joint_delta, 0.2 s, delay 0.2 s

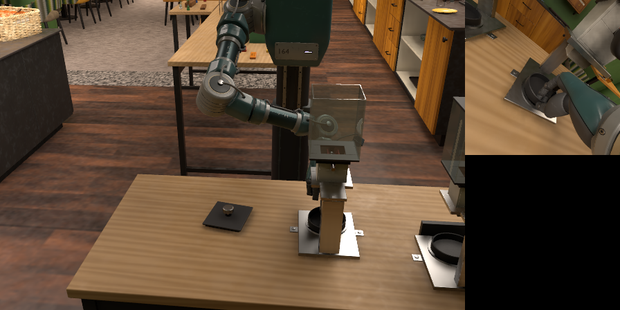R joints 64 6 -113 99 12 -85 112, 445 139 36, 18 3 -98, 98 3 18, 0, tips 15 37 124, 23 52 125, 6 54 125, -10 43 56, -22 41 51. Torso joints 758. Base. Camera 1563 112 749, -88 -18 -45, -19 98 -2

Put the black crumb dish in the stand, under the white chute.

R497493479497468492525501t502515495i499493498m500495498r500500500l500500500 T499 B500500500
